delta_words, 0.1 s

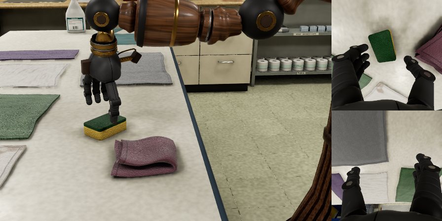R -201 199 1320, 0 100 0, 8 0 -100, 126, tips 0 -75 145, 23 74 147, 0 74 147, -23 74 147. L -150 356 922, -6 98 18, 49 18 -85, 83, tips 0 51 145, 23 -50 146, 0 -50 147, -23 -50 147. Camera 433, 0 37 93, 100 1 0

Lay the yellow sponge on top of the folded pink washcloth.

R right 0 L left 2 up 2 away 9 tipnear 3 ccw 7 tipright 2 open 1t500500500i500500500m500499500r500500500
